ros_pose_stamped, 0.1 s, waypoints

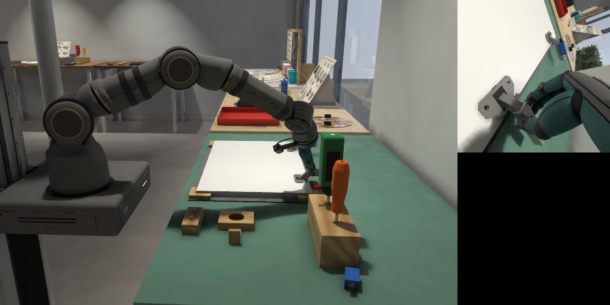R 630 230 48, 35 1 -94, 3 100 2, 13, tips 14 26 104, 20 51 105, 7 51 105. Base. Camera 459 -832 435, -6 95 -30, 100 6 -1
pose: {position: {x: 0.6303, y: 0.2300, z: 0.0484}, orientation: {x: 0.015, y: 0.984, z: 0.009, w: 0.179}}
gripper: {position: 0.0125}
thumb: {thumb_x: 0.0143, thumb_y: 0.0260, thumb_z: 0.1042}
index: {index_x: 0.0203, index_y: 0.0509, index_z: 0.1054}
middle: {middle_x: 0.0065, middle_y: 0.0514, middle_z: 0.1052}
base: {forward: 0.0000, left: 0.0000, turn_left: 0.000}

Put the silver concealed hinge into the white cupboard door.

pose: {position: {x: 0.6302, y: 0.2300, z: 0.0483}, orientation: {x: 0.016, y: 0.984, z: 0.010, w: 0.179}}
gripper: {position: 0.0189}
thumb: {thumb_x: 0.0140, thumb_y: 0.0222, thumb_z: 0.1045}
index: {index_x: 0.0206, index_y: 0.0538, index_z: 0.1056}
middle: {middle_x: 0.0062, middle_y: 0.0542, middle_z: 0.1055}
base: {forward: 0.0001, left: 0.0000, turn_left: 0.001}
